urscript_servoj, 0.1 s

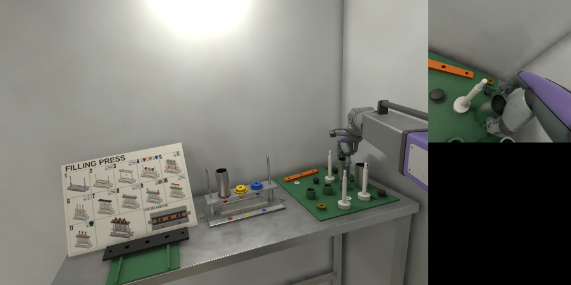R joints 19 90 196 0 -53 1, 798 -247 948, 0 1 -100, 94 -34 0, 51, tips 15 15 122, 23 82 123, 6 79 123, -8 32 79, -18 32 70. Torso joints 650. Base. Camera 8 356 1366, 95 -12 -29, -16 -98 -14
servoj([0.3386, 1.5698, 0.196, -0.0036, -0.9258, 0.0145])
rq_move(116)
set_thumb([0.015, 0.015, 0.122])
set_index([0.023, 0.082, 0.123])
set_middle([0.006, 0.079, 0.123])
set_ring([-0.008, 0.032, 0.079])
set_little([-0.018, 0.032, 0.070])
set_torso([0.650])
set_base([0.000, 0.000, 0.0000])

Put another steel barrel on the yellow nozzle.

rq_move(127)
set_index([0.023, 0.081, 0.123])
set_middle([0.006, 0.073, 0.123])
set_ring([-0.008, 0.032, 0.078])
set_little([-0.018, 0.033, 0.071])
